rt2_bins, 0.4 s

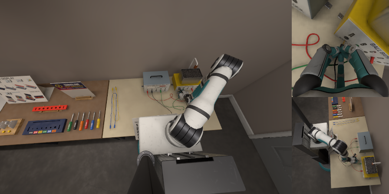R 507 -233 854, 69 0 -72, -22 -95 -21, 7, tips 0 -10 145, 10 -3 145, 6 9 145, -6 11 146, -12 -6 146. Base. Camera 6 181 1792, 45 -3 -89, -7 -100 0

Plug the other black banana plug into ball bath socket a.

0 131 128 127 128 128 128 255 128 128 128 128 128 128 128 128 128 128 128 128 128 128 128 128 128 128
